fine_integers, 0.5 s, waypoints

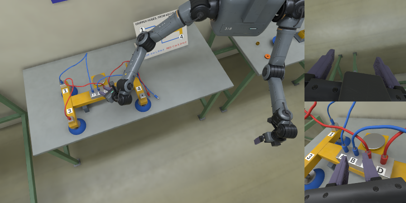R 288 -792 192, -51 -72 -46, -80 60 -5, 34. L 618 177 179, 0 0 -100, 0 -100 0, 94. Base. Camera 911 -497 1335, -43 1 -90, 1 100 1
28823,-79159,19233,9187,-19033,6219,3359,61816,17693,17892,31412,1,0,9400,0,0,0

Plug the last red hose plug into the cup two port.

24973,-70077,20588,11119,-19006,9319,3359,61765,17703,17870,31416,0,1,9400,-13,-12,1
